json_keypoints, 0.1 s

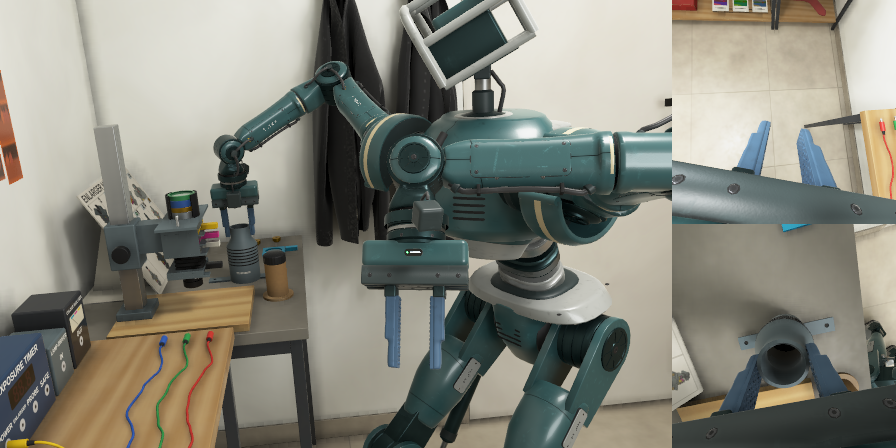R 260 -599 128, -7 -11 -99, -87 50 0, 49. L 497 354 238, 36 35 -87, 70 -71 0, 32. Base. Camera 884 834 562, -51 -81 -27, -83 55 -7
{"right": {"points": [268.4, -585.4, 246.8, 290.3, -616.3, 127.8, 230.2, -581.8, 128.0]}, "left": {"points": [453.9, 312.7, 342.7, 514.7, 335.8, 238.5, 478.5, 372.7, 238.4]}, "base": [0.0, 0.0, 0.000]}

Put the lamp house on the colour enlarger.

{"right": {"points": [268.3, -585.3, 254.8, 285.9, -613.8, 135.9, 234.5, -584.3, 135.9]}, "left": {"points": [453.8, 312.6, 342.5, 514.7, 335.8, 238.5, 478.4, 372.7, 238.4]}}
